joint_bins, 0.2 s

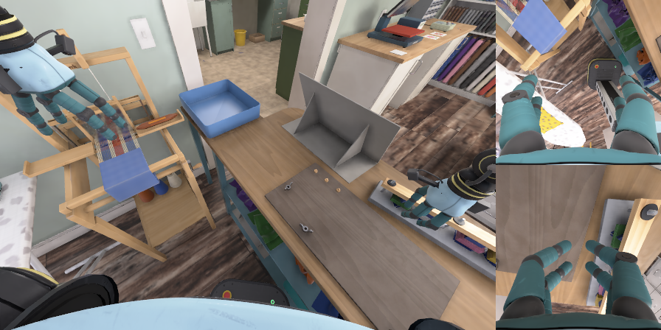R joints 74 97 -79 118 -92 84 -123, 363 -428 130, 1 -1 -100, 82 -57 2, 19, tips 18 -17 131, 19 18 131, -19 19 131, -19 -18 131. L joints 154 76 -121 110 115 -114 125, 362 359 363, 0 0 -100, 0 -100 0, 112, tips 19 66 131, 19 -66 131, -19 -66 131, -19 66 131. Torso joints 705. Base. Camera 127 8 579, 62 7 -78, 11 -99 0

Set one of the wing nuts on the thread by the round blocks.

135 139 119 141 127 126 128 40 128 128 128 128 129 128 128 128 128 128 127 128 128 128 128 128 128 128 128 255 128 128 128 128 128 128 128 128 128 128 128 128 129 128 128 128
